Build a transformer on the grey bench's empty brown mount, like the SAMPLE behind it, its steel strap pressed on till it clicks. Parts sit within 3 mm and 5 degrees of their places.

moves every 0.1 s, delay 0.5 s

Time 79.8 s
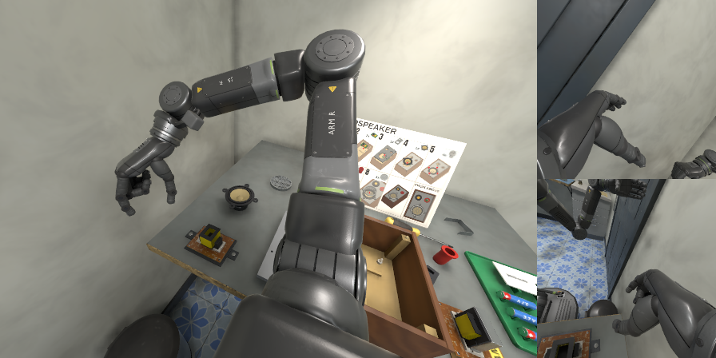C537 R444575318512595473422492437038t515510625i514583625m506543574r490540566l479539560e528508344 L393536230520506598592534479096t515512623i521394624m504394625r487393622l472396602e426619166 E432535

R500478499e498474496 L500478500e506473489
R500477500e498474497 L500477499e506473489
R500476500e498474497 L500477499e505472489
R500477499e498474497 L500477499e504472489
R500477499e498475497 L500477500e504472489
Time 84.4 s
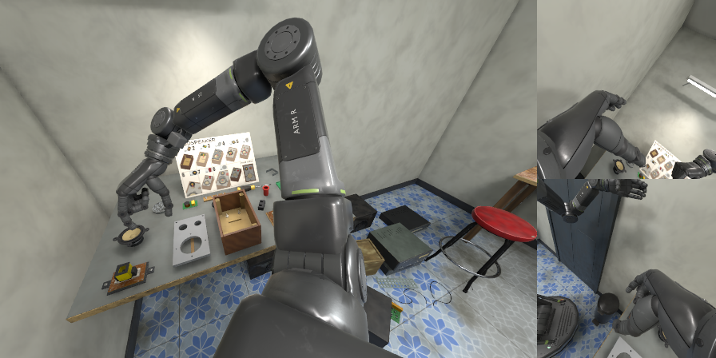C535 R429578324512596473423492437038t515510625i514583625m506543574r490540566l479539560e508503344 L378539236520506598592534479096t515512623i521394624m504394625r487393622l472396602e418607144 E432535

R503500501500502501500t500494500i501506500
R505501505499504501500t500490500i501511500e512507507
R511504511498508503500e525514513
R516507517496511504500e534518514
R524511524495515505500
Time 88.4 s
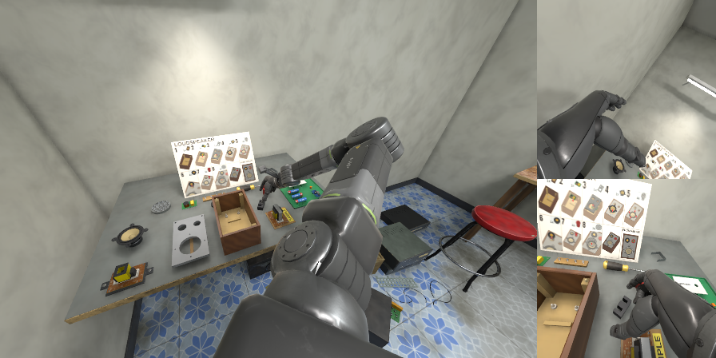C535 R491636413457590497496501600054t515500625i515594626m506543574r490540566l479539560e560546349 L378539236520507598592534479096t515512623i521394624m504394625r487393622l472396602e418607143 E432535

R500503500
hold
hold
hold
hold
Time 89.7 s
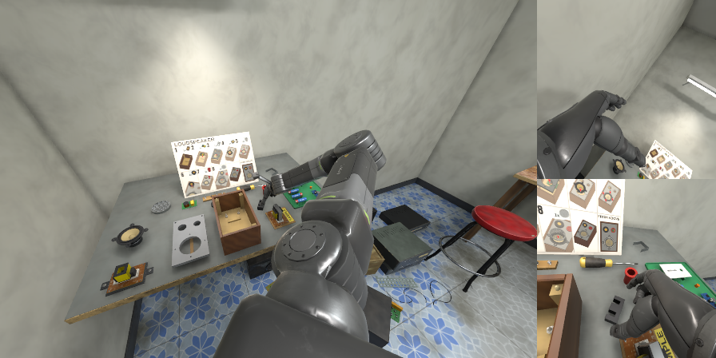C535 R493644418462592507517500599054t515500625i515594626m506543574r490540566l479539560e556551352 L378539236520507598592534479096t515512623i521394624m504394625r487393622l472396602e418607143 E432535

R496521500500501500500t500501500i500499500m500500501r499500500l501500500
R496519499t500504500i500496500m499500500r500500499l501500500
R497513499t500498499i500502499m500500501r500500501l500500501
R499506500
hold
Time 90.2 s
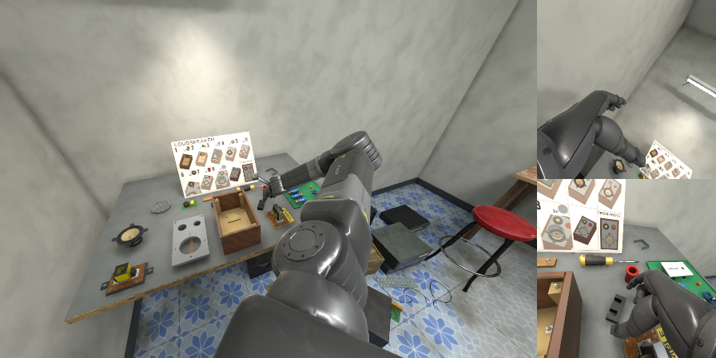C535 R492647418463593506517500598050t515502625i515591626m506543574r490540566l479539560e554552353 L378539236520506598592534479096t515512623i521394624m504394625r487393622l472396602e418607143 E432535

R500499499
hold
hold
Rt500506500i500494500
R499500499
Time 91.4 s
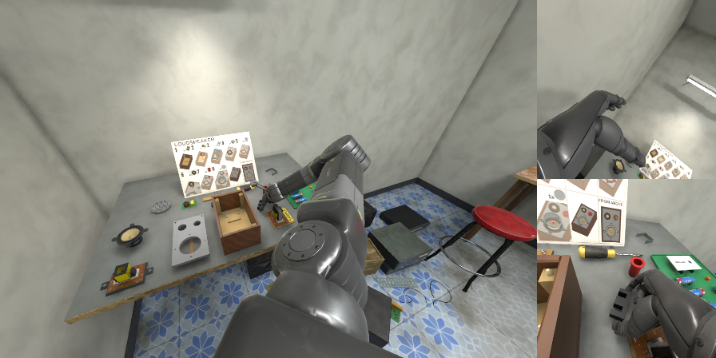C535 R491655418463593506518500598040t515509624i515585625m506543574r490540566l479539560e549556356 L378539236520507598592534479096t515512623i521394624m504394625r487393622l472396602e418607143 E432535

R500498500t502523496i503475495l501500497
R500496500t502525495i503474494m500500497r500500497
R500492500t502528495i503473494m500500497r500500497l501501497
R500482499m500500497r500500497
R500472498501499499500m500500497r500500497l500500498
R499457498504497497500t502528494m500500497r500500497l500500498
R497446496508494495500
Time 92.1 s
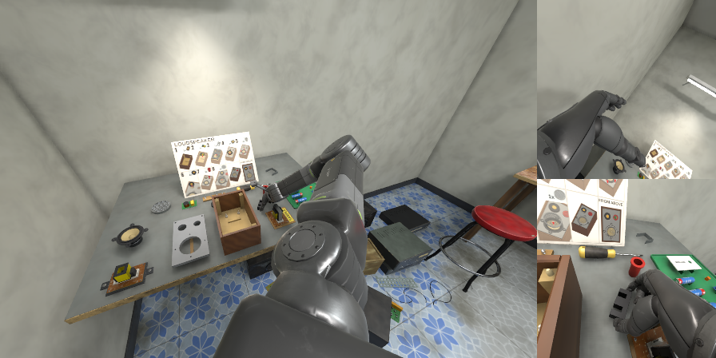C535 R491655418463593506518501598033t515513624i515579625m506544572r490540564l479539558e549556356 L378539236520506598592534479096t515512623i521394624m504394625r487393622l472396602e418607143 E432535

R493442493511491492500m500500497r500501497l500501498
R488445488512489490500
R482453484513488489500
R477461480513488489500t503527495m500501498r499501499l500501499
R472470477513488490500
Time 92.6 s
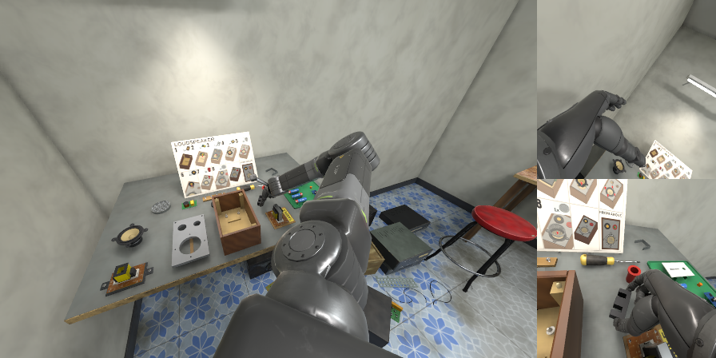C535 R491645418464593508517498599032t515513624i516578625m507544567r490540560l479540554e554552353 L378539236520506598592534479096t515512623i521394624m504394625r487393622l472396602e418607143 E432535

R470475475513488490500
R467480473513488489500r500502499
R466484471513488489500
R464488469512488489500
R463490469512487489500
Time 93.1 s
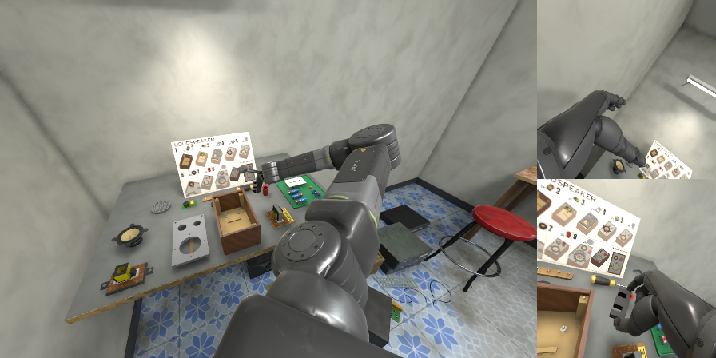C535 R485620412477595522497477597032t515514624i516579625m507544564r490541557l478541552e561545348 L378539236520506598592534479096t515512623i521394624m504394625r487393622l472396602e418607143 E432535

R461493468512487488500
R460496468512487488500
R459498467512487488500
R460499466512487489500
R459501466512487489500
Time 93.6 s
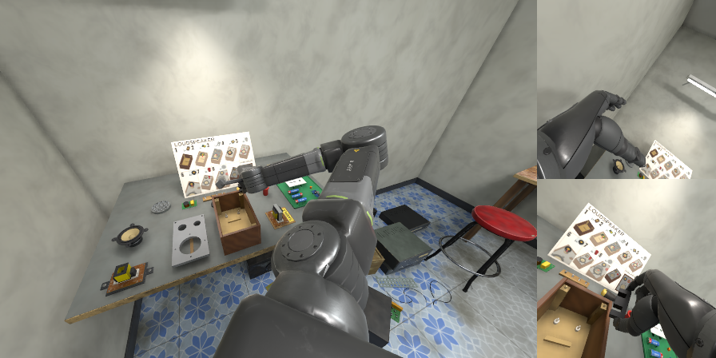C535 R468610398489591541469458585033t516514625i516578625m507545563r490543556l478542551e554549353 L378539236520507598592534479096t515512623i521394624m504394625r487393622l472396602e418607143 E432535

R459503465511487489500
R458505465511487488500
R459506466511487488500e455524504
R459507465511486489500e455522501
R459507465511486489500e455521498
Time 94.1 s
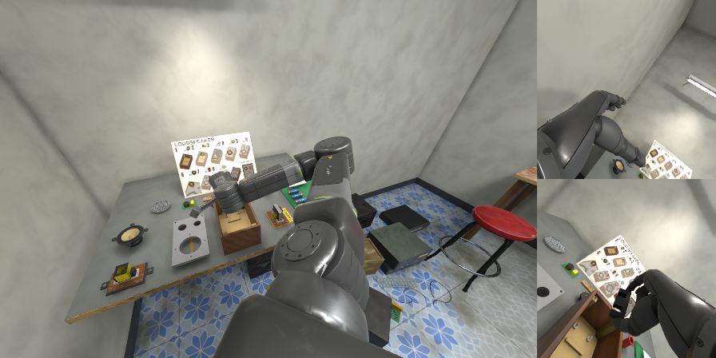C535 R451608385495583556445451568033t516514625i516578625m507545563r490543556l478542551e541558359 L378539236520507598592534479096t515512623i521394624m504394625r487393622l472396602e418607143 E432535

R459510465511486489500e455521495
R460510466511486489500e457517493
R460512466510485489500
R461512467510485489500
R462514467510485489500
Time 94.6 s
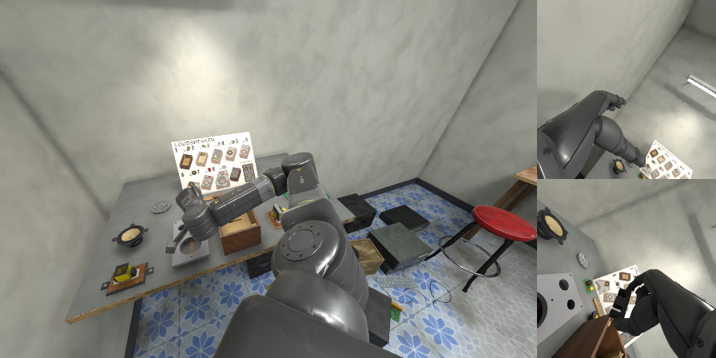C535 R429612367496570571421455540033t516514625i516578625m507545563r490543556l478542551e515574362 L378540236520507598592534479096t515512623i521394624m504394625r487393622l472396602e419607143 E432535

R463515468510485490500
R463516468510485490500e464506486
R465516470510485490500
R467517471510485490500
R469518473509485490500
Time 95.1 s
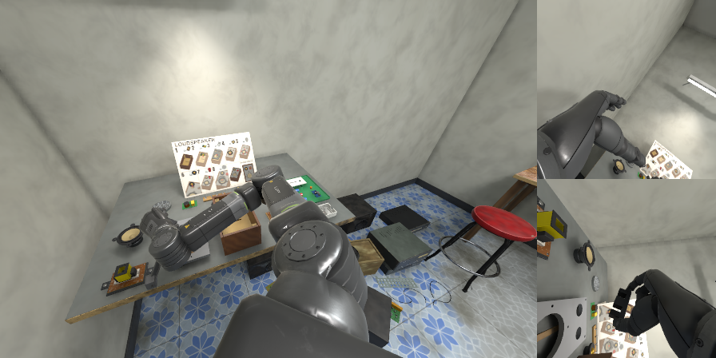C535 R408617351490557581406467511033t516514625i516578625m507545563r490543556l478542551e495582357 L378540236520506598592534479096t515512623i521394624m504394625r487393622l472396602e419607143 E432535

R471520474509484490500
R474522477509485491500
R481522483507488494500
R487519488504493496500e488504490
R493513493
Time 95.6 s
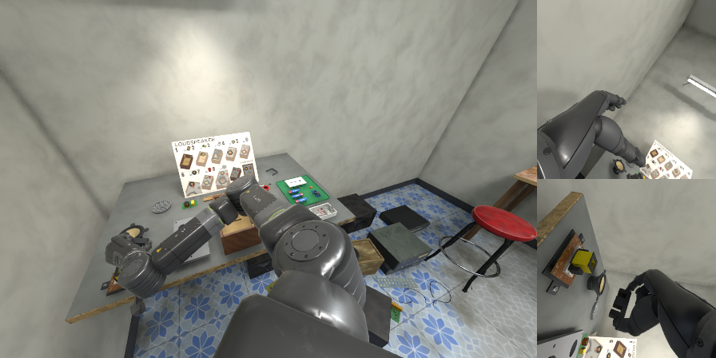C535 R390626336478545586403485483033t516514625i516578625m507545563r490543556l478542551e479585349 L378540236520506598592534479096t515512623i521394624m504394625r487393622l472396602e419607143 E432535

R497506497500499500500
hold
hold
hold
hold
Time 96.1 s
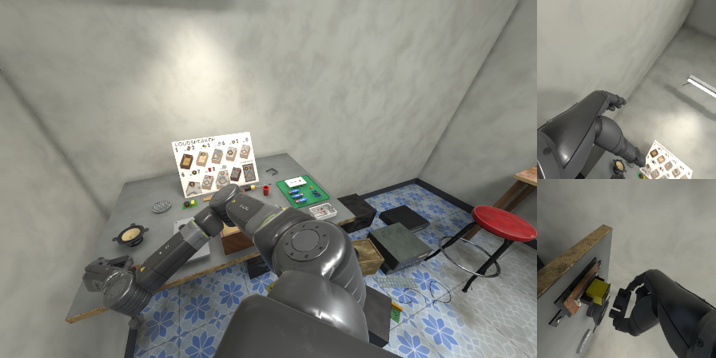C535 R378636327466538586407500464033t516514625i516578625m507545563r490543556l478542551e471588343 L378540236520506598592534479096t515512623i521394624m504394625r487393622l472396602e419607143 E432535

hold
R502499501
R503499501
hold
hold
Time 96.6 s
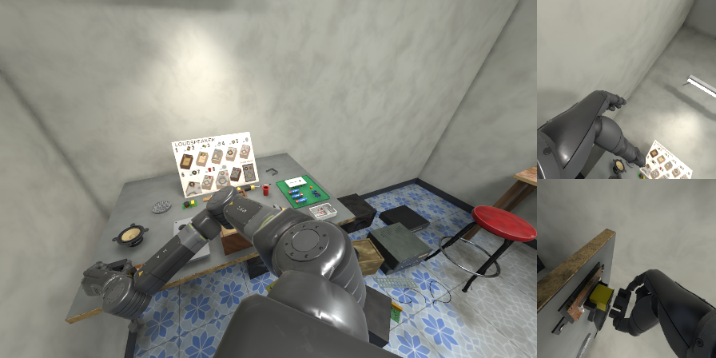C535 R378637327466538586407500463033t516514625i516578625m507545563r490543556l478542551e471588343 L378540236520506598592534479096t515512623i521394624m504394625r487393622l472396602e419607143 E432535

R501498500
hold
R501499500
R501500501
R501502501500499500500
R501503501
R502504501
R501504500
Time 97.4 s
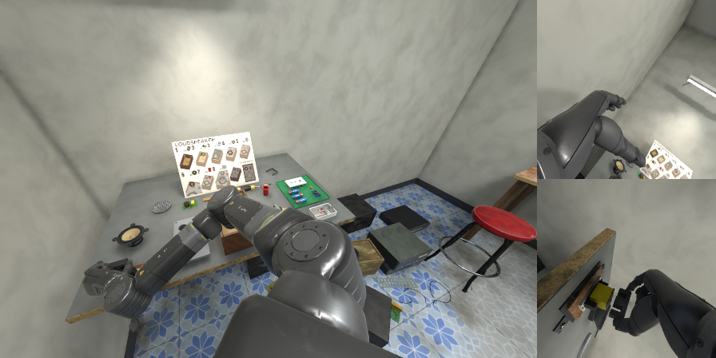C535 R378637327466538586407500463033t516514625i516578625m507545563r490543556l478542551e472588344 L378540236520506598592534479096t515512623i521394624m504394625r487393622l472396602e419607143 E432535

R501505500
R501505500
R501504500
R501504500
R501504500
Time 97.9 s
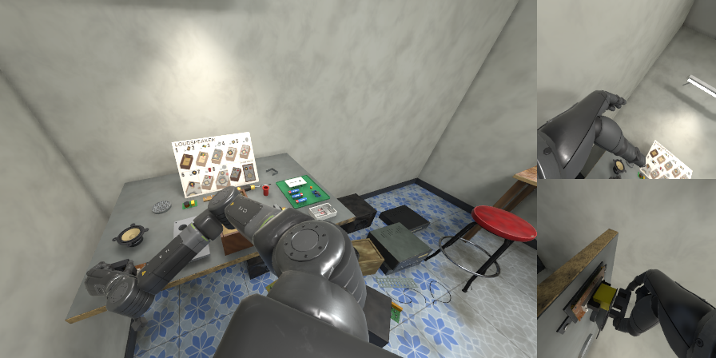C535 R378639327465538586407500462033t516514625i516578625m507545563r490543556l478542551e472589344 L378540236520506598592534479096t515512623i521394624m504394625r487393622l472396602e419607143 E432535

R501504500
R501504500
R501503500
R501502499
hold
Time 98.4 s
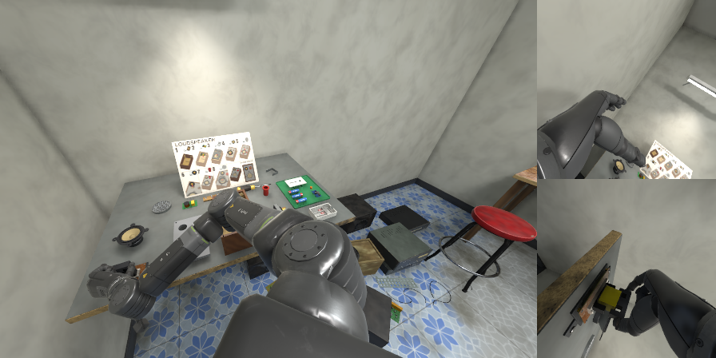C535 R378642327465538586407500462033t516514625i516578625m507545563r490543556l478542551e472591343 L378540236520506598592534479096t515512623i521394624m504394625r487393622l472396602e419607143 E432535

hold
hold
hold
hold
R502500500
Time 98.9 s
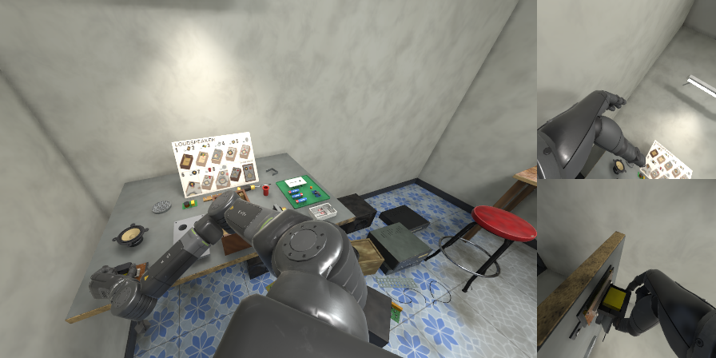C535 R378644327465538586407500462033t516514625i516578625m507545563r490543556l478542551e472591342 L378540236520506598592534479096t515512623i521394624m504394625r487393622l472396602e419607143 E432535

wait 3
R501499500t500515498i501485498
Rt500501500i500499500
Rt500499500i500501500
R501498500t500499500i500501500
R501496499t500499500i500501500
R502493498t500498500i500502500
R503486495t500492500i500508500m500499504r500499502l500499501
R506478494499500501500t500490500i500511500m500499506r500498506l500500503e501489507
R512467502495498502500t500493500i500507500m500500507r500499504l500499503e513480519
R519459513490495503500i500503500m500500506r500497504l501497504e529473530
R523456523487494504500m500500505r500498504l501498504
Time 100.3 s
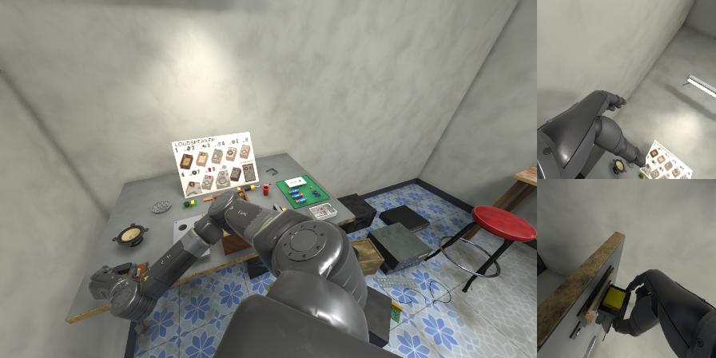C535 R378644327465538586407500462037t516511625i515581626m507545563r490543556l478542551e472592342 L378540236520506598592534479096t515512623i521394624m504394625r487393622l472396602e419607143 E432535

R524458529486495504500l501499503
R522460531486496503500t500501500m500500502
R519463529486497503500r500500502l500500502
R514469521490499502500
R509477512495500501500r500501501
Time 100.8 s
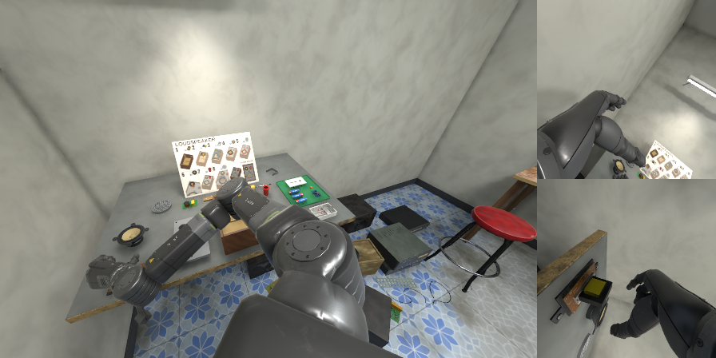C535 R385628330459546579410492458051t515502625i515591626m507544572r490539562l479539556e482581353 L378539236520506598592534479096t515512623i521394624m504394625r487393622l472396602e419607144 E432535

R505486505498500500500r500501501
R503492502
hold
R501498501
hold
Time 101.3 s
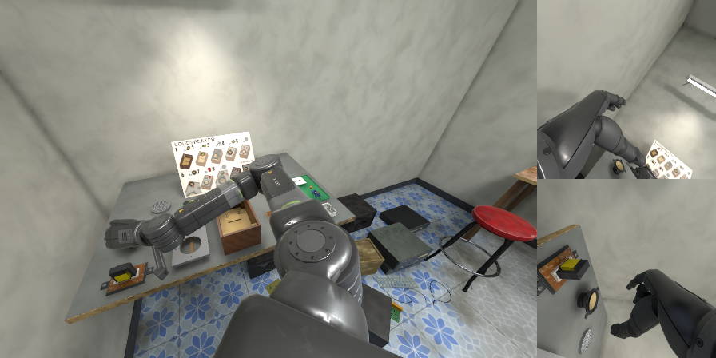C535 R392613340454558567412481457050t515502625i515591626m507544574r490539566l478539559e499572360 L378539236520506598592534479096t515512623i521394624m504394625r487393622l472396602e419607143 E432535

hold
hold
B500498501
B499491503
B497481506
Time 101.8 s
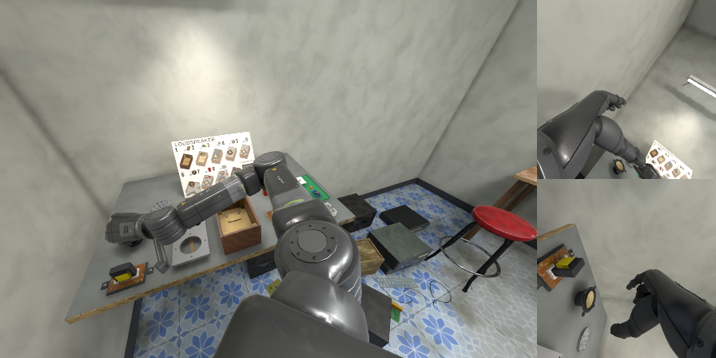C535 R393610342454559567412480457050t515502625i515591626m507544574r490540566l478539559e502569361 L378539236520506598592534479096t515512623i521394624m504394625r487393622l472396602e419607143 E432535

B495471509
B493462512
B492454515
B491448518
B491444519
B490442519
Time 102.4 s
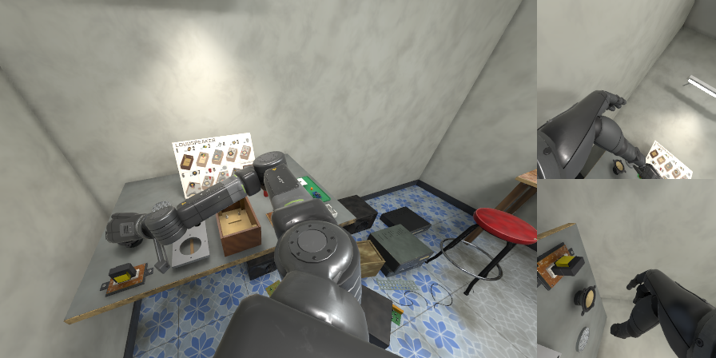C534 R393610342454559567412481457050t515502625i515591626m507544574r490540566l478539559e504570365 L378540236520506598592534479096t515512623i521394624m504394625r487393622l472396602e421607147 E432535

B490440520
B490438520
B490440520
B490443519
B491448517
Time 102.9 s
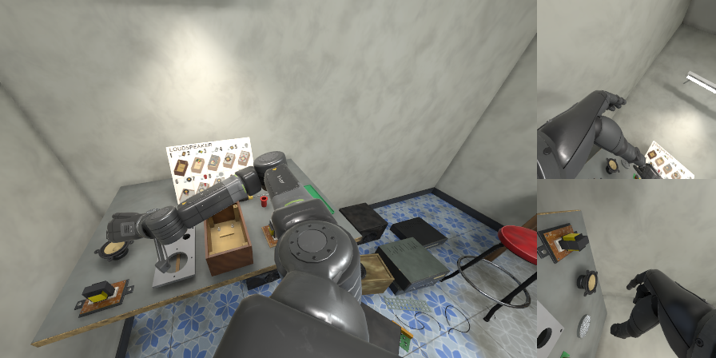C535 R393610342454559567412480457050t515502625i515591626m507544574r490540566l478539559e501569362 L378539236520506598592534479096t515512623i521394624m504394625r487393622l472396602e418607144 E432535

B493454515
B494462513
B495471510
B496479507
B498489504
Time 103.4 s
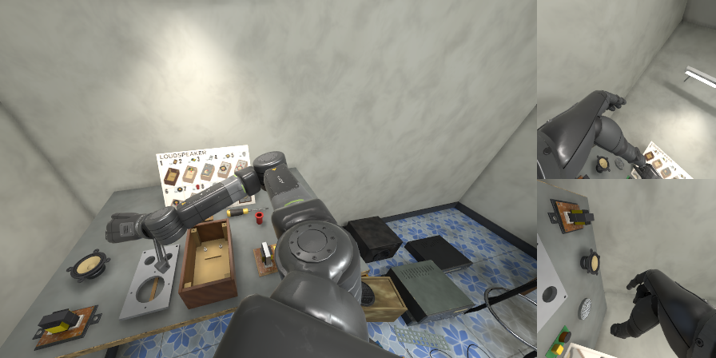C535 R393610342454559567412480457050t515502625i515591626m507544574r490540566l478539559e501569361 L378539236520507598592534479096t515512623i521394624m504394625r487393622l472396602e418607143 E432535

hold
hold
hold
hold
hold
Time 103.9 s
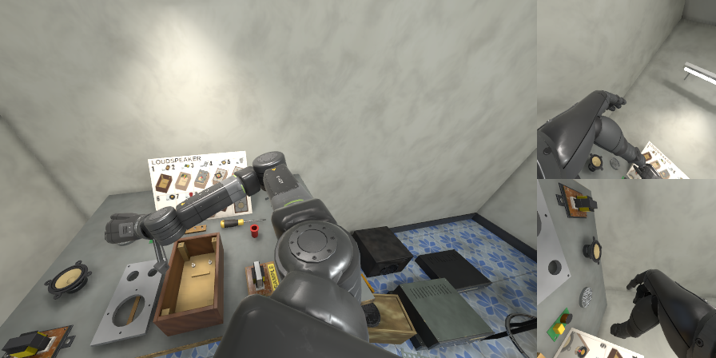C535 R392610341454559567412480457050t515502625i515591626m507544574r490540566l478539559e500569360 L378539235520507598592534479096t515512623i521394624m504394625r487393622l472396602e419607142 E432535

hold
hold
hold
hold
E509503
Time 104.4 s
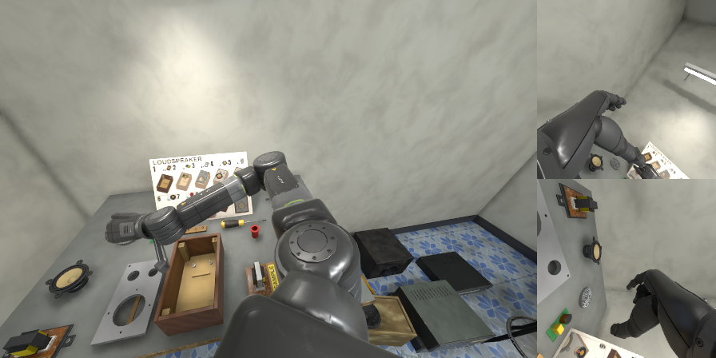C535 R393610342454559567412480457050t515502625i515591626m507544574r490540566l478539559e502569362 L378539236520506598592534479096t515512623i521394624m504394625r487393622l472396602e419607144 E432535

E532513
E565526
E595538
E613545
E612545
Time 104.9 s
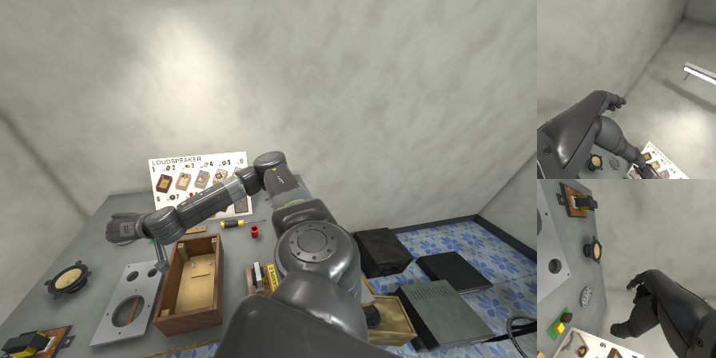C535 R393610342454559567412480457050t515502625i515591626m507544574r490540566l478539559e502569361 L378539236520506598592534479096t515512623i521394624m504394625r487393622l472396602e419607143 E432535

E591537
E557523
hold
hold
hold
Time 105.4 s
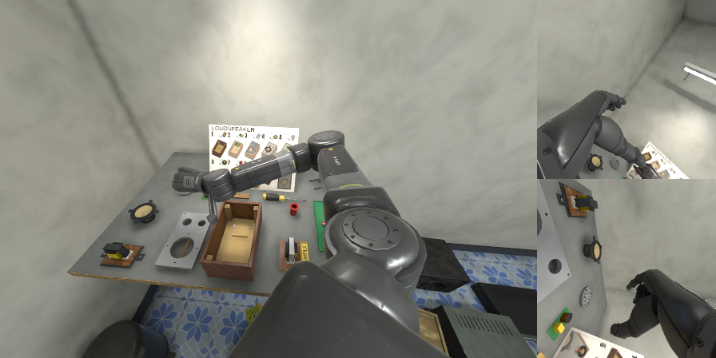C543 R439607373480559578402480490050t515502625i515591626m507544574r490540566l478539559e547566354 L388536278553506585579534449096t515512623i521394624m504394625r487393622l472396602e394604177 E452543

hold
hold
hold
R503499499499501501500t500498500i500502500
R507498498498502502500
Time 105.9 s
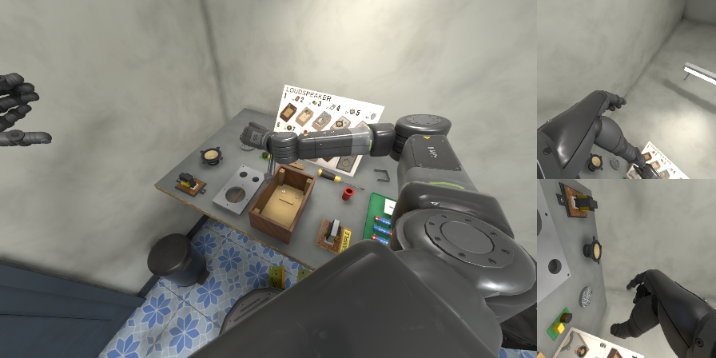C550 R487605386506559581404480521050t515502625i515591626m507544574r490540566l478539559e584564333 L409534313577506564558534426096t515512623i521394624m504394625r487393622l472396602e383601215 E471550

R515498496495504505500
R525498494492507507500
R538498493489509509500
R548499492488511511500
R555500491488511512500
R558500491488511512500
R559501492488511511500
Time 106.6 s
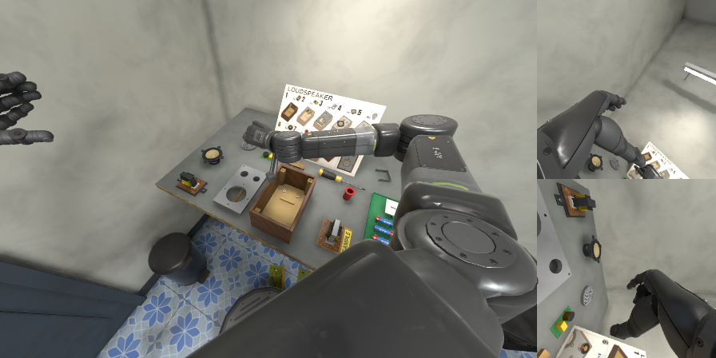C550 R492605385507563578406477526053t515500625i515593626m507544574r490540566l478539559e589563331 L410534313577506563558534426096t515512623i521394624m504394625r487393622l472396602e383601215 E471550

R558502493488511511500
R558504494489511511500
R558504495489511511500
R560505496489511511500
R560506497489511512500e517484460
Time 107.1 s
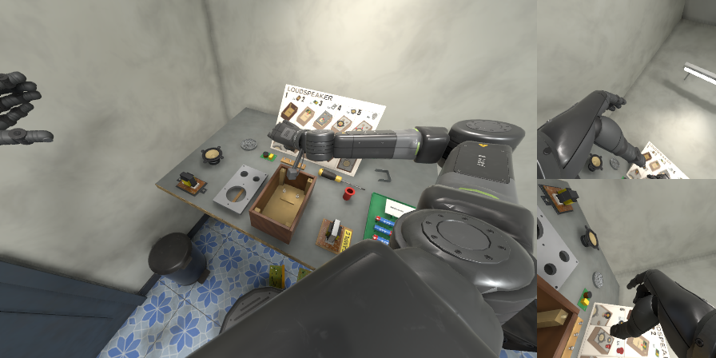C550 R516605381506578562418468548053t515500625i515593626m507544574r490540566l478539559e609556314 L409534313577506563558534426096t515512623i521394624m504394625r487393622l472396602e383601215 E471550

R559507497490511512500
R559507498490512512500
R559509498490511512500
R559509499490511512500
R558510500490511512500
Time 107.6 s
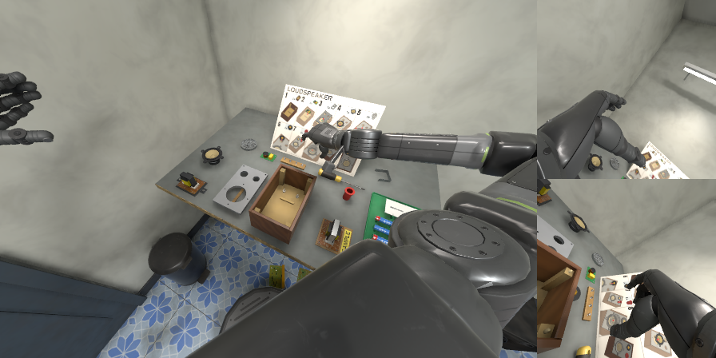C550 R542608378500588547434465567053t515500625i515593626m507544574r490540566l478539559e619548297 L409534313577506563558534426096t515512623i521394624m504394625r487393622l472396602e383601215 E471550

R558510501490512512500
R558511502490512513500
R557512502490512514500
R556515502490512514500
R554516502490511514500
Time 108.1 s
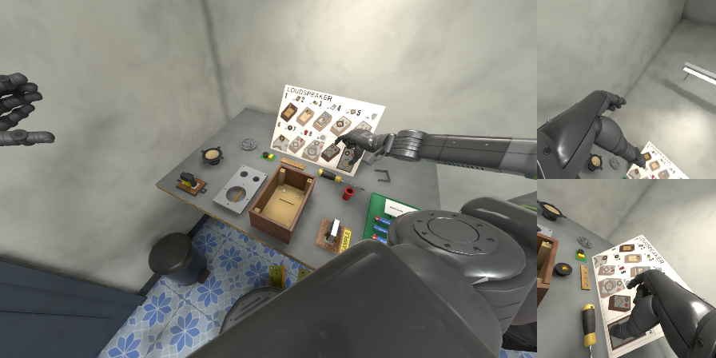C550 R575613377487594530458467585053t515500625i515593626m507544574r490540566l478539559e622535283 L409534313577506563558534426096t515512623i521394624m504394625r487393622l472396602e383602215 E471550

R552517503491511514500
R550518503491512514500
R547519504491512514500
R543520504491511514500
R537521504491510513500
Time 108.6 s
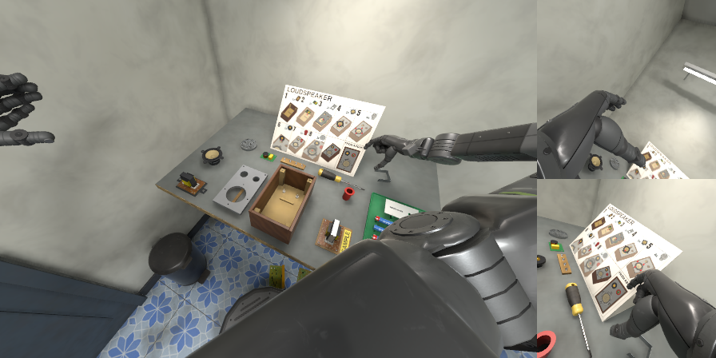C550 R603620377469593518484476596053t515500625i515593626m507544574r490540566l478539559e617528293 L409534313577506563558534426096t515512623i521394624m504394625r487393622l472396602e383602215 E471550

R531522504492510512500
R521521503494508509500
R512518503496505506500
R505512502498503503500
R501507501
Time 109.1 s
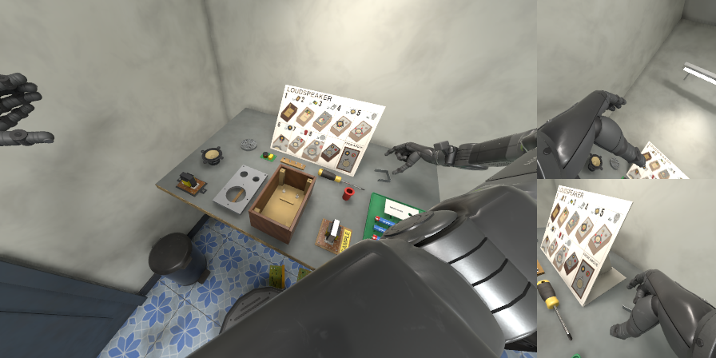C550 R626630379449585512507491599053t515500625i515593626m507544574r490540566l478539559e616546302 L409534313577507563558534426096t515512623i521394624m504394625r487393622l472396602e383602215 E471550

hold
R499500500
hold
hold
hold
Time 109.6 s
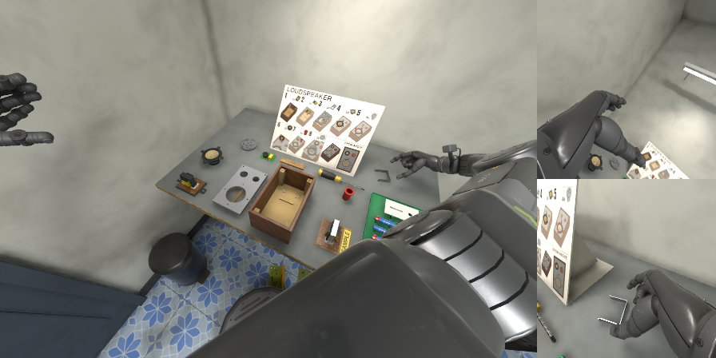C550 R634639380440579510517500599053t515500625i515593626m507544574r490540566l478539559e613563305 L409534313577506563558534426096t515512623i521394624m504394625r487393622l472396602e383602215 E471550

hold
hold
R497498499
hold
hold
R499498500
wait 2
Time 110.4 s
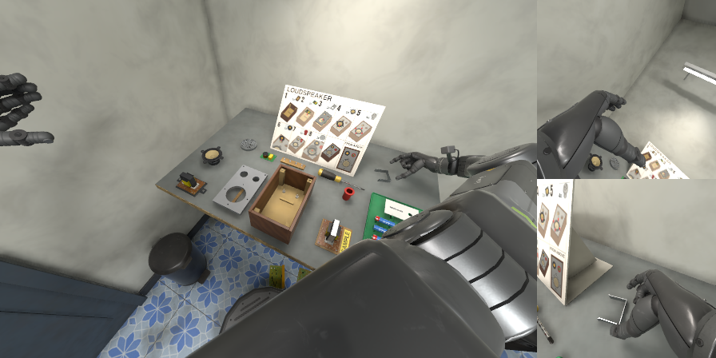C550 R634639380440579510517500599053t515500625i515593626m507544574r490540566l478539559e613563305 L409534313577507563558534426096t515512623i521394624m504394625r487393622l472396602e383602215 E471550

R497504501500499500500t500501500i500499500
R496511502t500510501i500490501m500500499r500500498l501500499
R494518502500499500500t500502500i500498500m499500500r500500499l501500500
R494520502t500511500i500490500m500500499r500500498l500500499
R494518501t500496499i500505499m500500501r500500501l500500501
R495513501i500505499
R497506500
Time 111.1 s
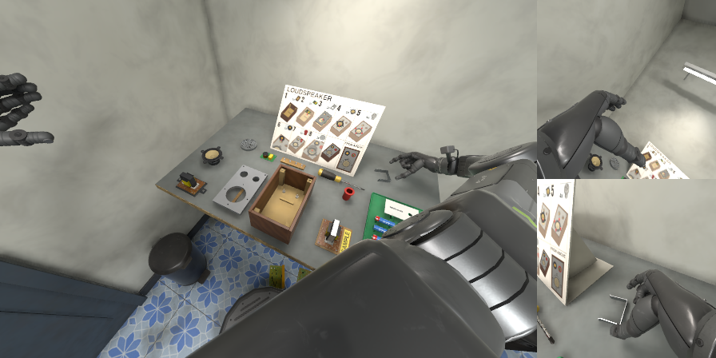C550 R633640380440579510516500599052t515501625i515592626m507544574r490540566l478539559e613565306 L409534313577506563558534426096t515512623i521394624m504394625r487393622l472396602e383602215 E471550

Ri500502500
hold
hold
hold
R499499500t500506500i500496500
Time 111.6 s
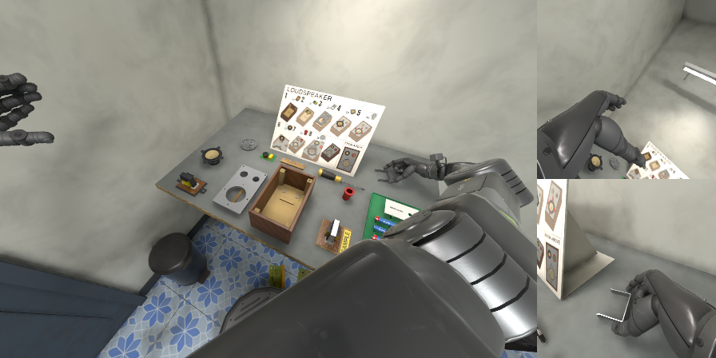C550 R631649381440579509516500599049t515503624i515591625m506544574r490540566l479539560e609575307 L409534313577507563558534426096t515512623i521394624m504394625r487393622l472396602e383602215 E471550

R499500500
Ri500496500
Rt500505500i500495500
Rt500505500
Ri500496500
Rt500504500i500495500
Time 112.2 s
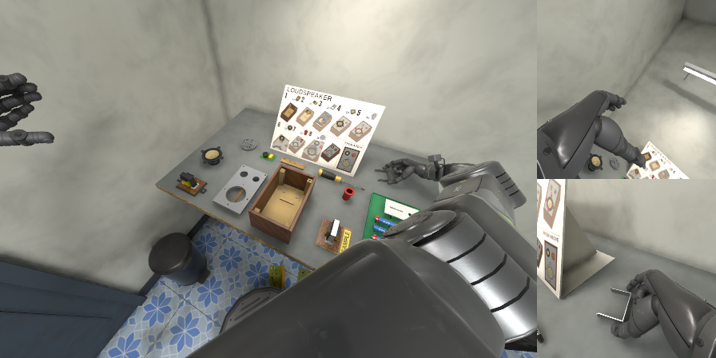C550 R631650381440579510516500599047t515505624i515590626m506544574r490540566l479539560e609576307 L409534313577507563558534426096t515512623i521394624m504394625r487393622l472396602e383602215 E471550

Rt500499500i500499500
Rt500507500i500493500m500500499r500500499l500500499
R499498499t501515499i501485499m500500497r500500497l500500497
R499495499t501521497i502480497l501500497
R498491499m500500497r500500497l501501497
R497483500501499499500t501522497i502479497m500500497r500500497l501501497
R496475499501498499500m500500497r500500497
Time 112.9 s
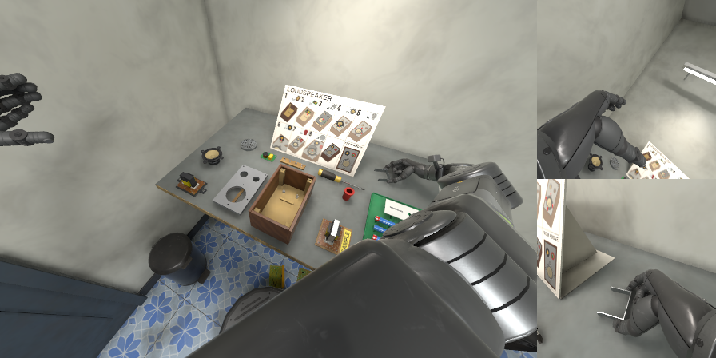C550 R631650381440579510516500599038t515510624i515583626m506544574r490540566l479539560e608577307 L409534313577506563558534426096t515512623i521394624m504394625r487393622l472396602e383602215 E471550

R490467498503496497500m500500497r500500497l500500498
R481462498504494494500m500500497r500500497l500500498
R471460497506492492500
R463460496506491492500m500500497r500501498l500501498
R456462495507491492500e502447482
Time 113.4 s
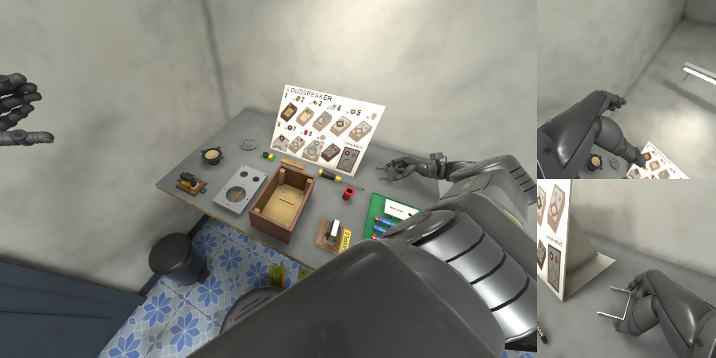C550 R631646381440580510515499599035t515513624i515582625m506544570r490540561l479540555e611571306 L409534313577506563558534426096t515512623i521394624m504394625r487393622l472396602e383602215 E471550

R452463495507491491500e502455479
R448466494507491491500t502522497m500501498r499501499l500501499
R446469495507492491500
R444473495506492491500
R443475495506492491500r500501499
